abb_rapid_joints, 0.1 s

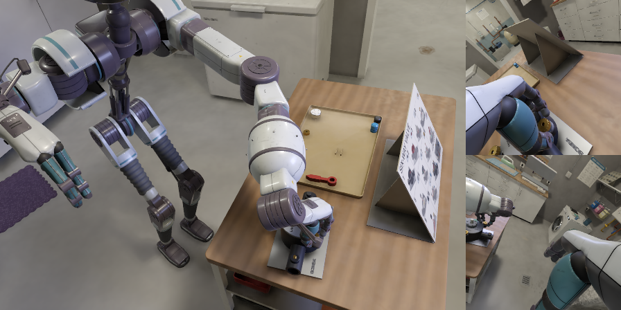R joints 103 94 -42 126 -88 88 -146, 496 -455 1293, 0 0 -100, 100 0 0, 119, tips 21 -14 152, 30 130 154, 6 130 155. L joints 106 -4 -91 48 59 -112 136, 859 -64 920, 0 0 -100, -5 -100 0, 30, tips 21 -33 153, 34 -83 154, 9 -83 154. Torso joints 464. Base. Camera 1124 -569 1795, -52 49 -69, 76 64 -12
T_ROB_R: MoveAbsJ [103.2,94.1,-42.2,126.4,-87.9,87.6,-146.4], vmax, fine, tool0;
T_ROB_R: g_MoveTo 119.0;
T_ROB_R: Set_thumb [21.3,-13.6,151.9];
T_ROB_R: Set_index [29.9,129.6,153.6];
T_ROB_R: Set_middle [5.8,130.3,154.5];
T_ROB_L: MoveAbsJ [105.9,-3.6,-90.8,48.0,58.7,-111.6,135.7], vmax, fine, tool0;
T_ROB_L: g_MoveTo 29.9;
T_ROB_L: Set_thumb [21.3,-32.7,152.9];
T_ROB_L: Set_index [33.7,-83.0,154.3];
T_ROB_L: Set_middle [9.2,-83.1,154.0];
Set_torso [463.8];
Set_base [0.0,0.0,0.0];

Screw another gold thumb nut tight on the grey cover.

T_ROB_L: MoveAbsJ [106.0,-3.1,-91.0,49.2,58.4,-111.2,134.8], vmax, fine, tool0;
T_ROB_L: g_MoveTo 22.3;
T_ROB_L: Set_thumb [21.3,-36.6,152.9];
T_ROB_L: Set_index [33.7,-79.0,154.3];
T_ROB_L: Set_middle [9.2,-79.1,154.0];
